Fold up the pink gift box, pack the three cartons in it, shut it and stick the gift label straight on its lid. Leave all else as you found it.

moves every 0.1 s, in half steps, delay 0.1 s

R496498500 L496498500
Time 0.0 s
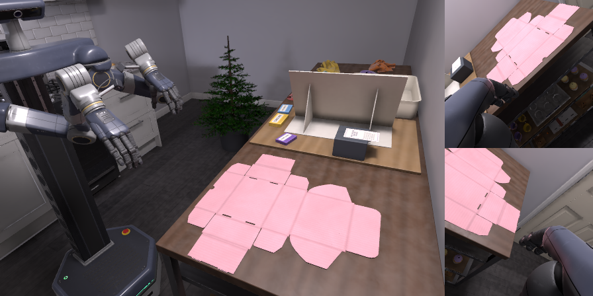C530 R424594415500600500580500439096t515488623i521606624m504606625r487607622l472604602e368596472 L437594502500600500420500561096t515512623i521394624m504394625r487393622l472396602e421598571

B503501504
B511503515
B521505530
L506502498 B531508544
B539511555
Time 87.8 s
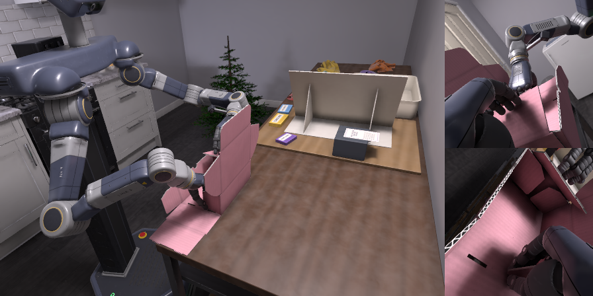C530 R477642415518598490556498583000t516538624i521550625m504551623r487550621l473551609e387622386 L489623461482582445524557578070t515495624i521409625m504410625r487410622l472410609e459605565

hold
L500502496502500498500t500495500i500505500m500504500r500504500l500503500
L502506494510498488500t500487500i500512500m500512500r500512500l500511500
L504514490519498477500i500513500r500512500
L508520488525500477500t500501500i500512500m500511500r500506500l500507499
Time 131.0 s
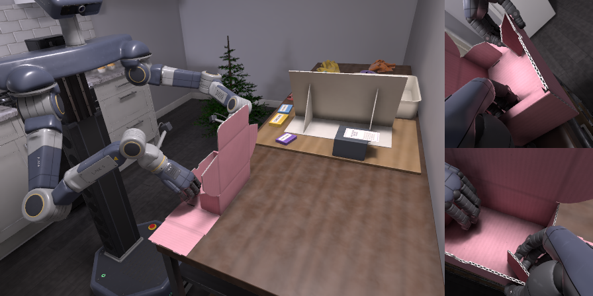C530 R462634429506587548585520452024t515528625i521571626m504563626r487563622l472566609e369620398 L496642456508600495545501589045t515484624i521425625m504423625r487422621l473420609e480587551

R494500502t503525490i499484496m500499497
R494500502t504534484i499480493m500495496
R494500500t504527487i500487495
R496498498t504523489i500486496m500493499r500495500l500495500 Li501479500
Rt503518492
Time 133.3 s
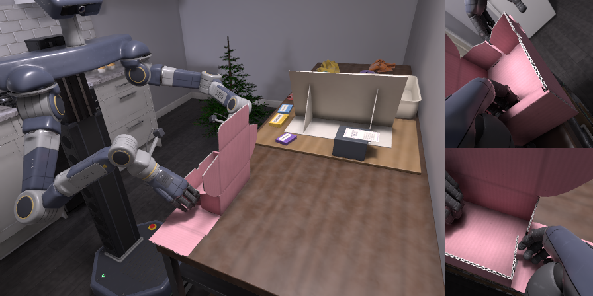C530 R457634417506587548585521452073t515503624i521593624m504589625r488589622l473589609e361620397 L496642456508600495545501589045t515484624i521424625m504423625r487422621l473420609e480587551

R476504445500498498500e468498497
R476500449498496494500l500501500
R483498463492492486500
R491496480487486476500
R494496490485484472500
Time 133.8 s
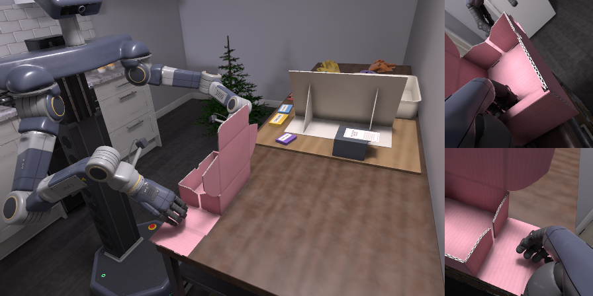C530 R451633405511589545589511455070t515504624i521590625m504589625r488589622l472592608e352622400 L496642456508600495545501589045t515484624i521424625m504423625r487422621l473420609e480587551

R492496490483484473500
R492496488483482473500
R492496488485482470500
R492496490485482470500
R490498490485482472500
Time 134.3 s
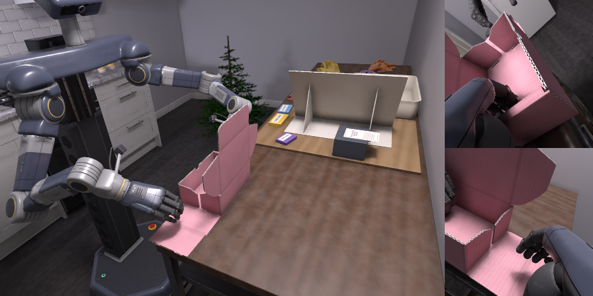C530 R449631402530589535594479471070t515504624i521590625m504589625r488589622l472591609e344630412 L496642456508600495545501590045t515484624i521424625m504423625r487422621l473420609e480587551

R490498488485484472500e477518543
R488500488485484470500
R486500490485482470500
R488500490485482472500
R486502488485482472500
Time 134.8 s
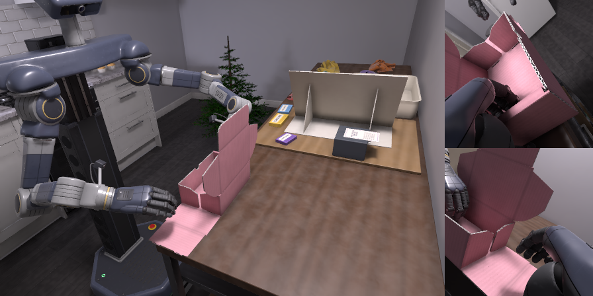C530 R445630400549582528587451492070t515504624i521590625m504589625r488589622l472591609e340634424 L496642456508600495545501590045t515484624i521424625m504423625r487422621l473420609e480587551

R484504489485482472500
R484502489483482473500
R486504488483482471500
R484506489485482470500
R486508490485484474500
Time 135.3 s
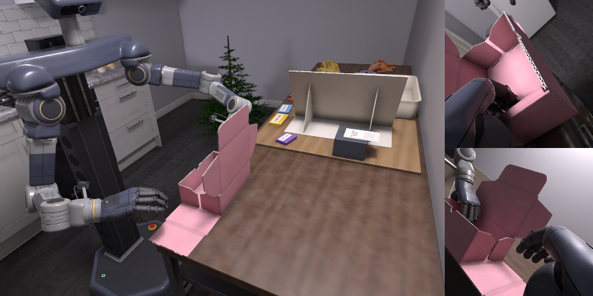C530 R441629398567570526569429514070t515504624i521590625m504589625r488589622l472591609e341637430 L496642456508600495545501590045t515484624i521424625m504423625r487422621l473420609e480587551

R494524492491490484500
R504544496498496494500e500502504
R510554496e502502504
R516552493
R536532485
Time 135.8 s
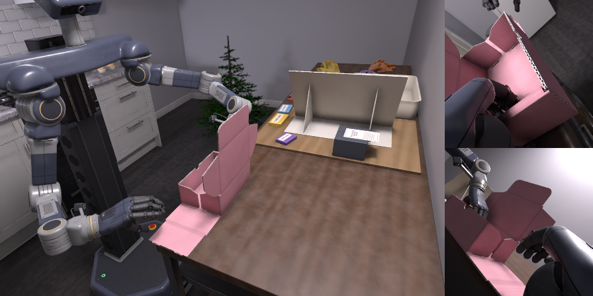C530 R440638397572564527560423522070t515504624i521590625m504589625r488589622l472591609e342637432 L496642456508600495545501590045t515484624i521424625m504423625r487422621l473420609e480587551

R551506476
R541466483500498502500
R524430495500498500500e495482456
R518416509498496500500
R523418519500494500500
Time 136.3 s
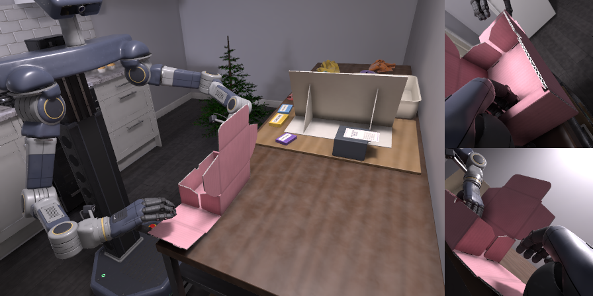C530 R448630394571564528560423523071t516503624i521590625m504589625r488589622l472591609e342633419 L496642456508600495545501590045t515484624i521424625m504423625r487422621l473420609e480587551

R531422527500492500500t498502500
R535428537500492500500t499503501 Li502483502
R540440551t499503501e511484468
R544454559502496500500
R544468563502496498500
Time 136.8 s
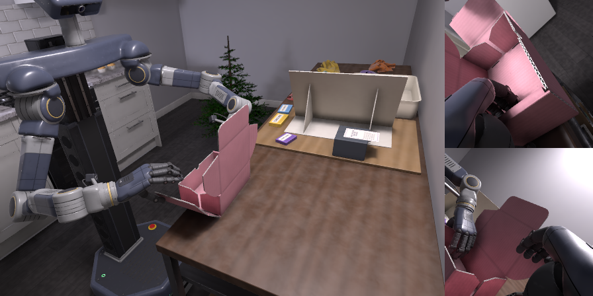C530 R457610406569565532559424527071t514503625i521590625m504589625r488589622l472591609e346628408 L496642456508600495545501590045t515484624i521425625m504423625r487422621l473420609e480587551

R544478563500498498500t501503500 Li502481501
R542486563500498500500e520496489
R534494551e516494489
R502508496498498504500 Li502481501
R468518437496498508500t501501500 Li502481501
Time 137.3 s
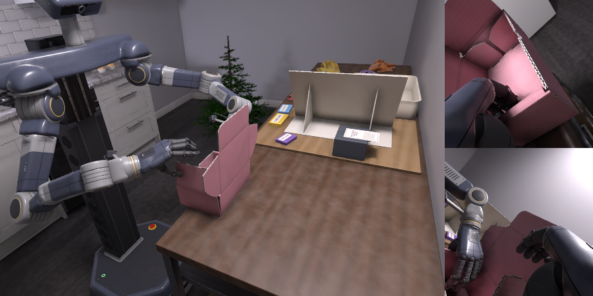C530 R466605421568565534558424529069t514506625i521590625m504589625r488590622l472591609e350627406 L496642456508600495545501590045t515484624i521424625m504423625r487422621l473420609e480587551

R451524410496500510500t501500500
R447528408496500510500e468486487 Li502481500
R447530410494500512500t501499500e469482483
R447532412494500512500e473480483 Li502480501
R447532412494500512500t500499500e477478483
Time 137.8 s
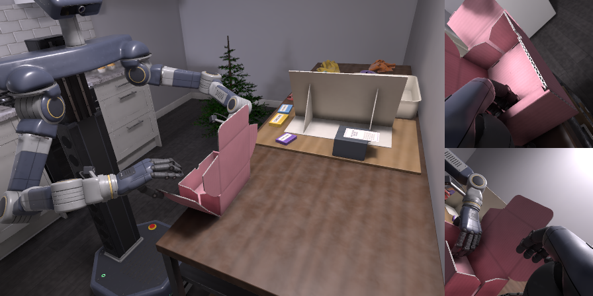C530 R450613396561573530566432533069t515506625i521590625m504589625r488590622l472591609e342623403 L496642456508600495544501590046t515484624i521424624m504423625r487422621l473420609e480587551

R449534414494500512500e481478481
R458538425496500512500e487480482 Li501481501
R468538439496500510500t500499500e492484486
R485524464
R498510488
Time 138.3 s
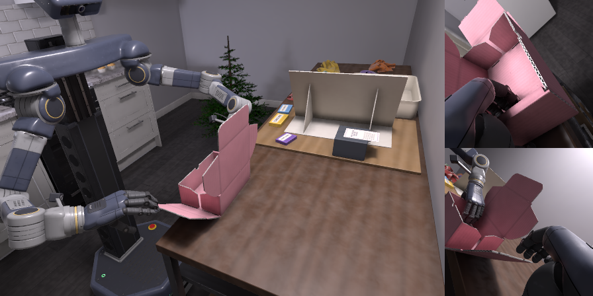C530 R438621378555579527571439535070t515505625i521590625m504589625r488590622l472591609e339619399 L496642456508600495545501590045t515484624i521424625m504423625r487422621l473420609e480587551

hold
R504502498500500502500
R504506496
R500524486498500504500
R497544482496500508500
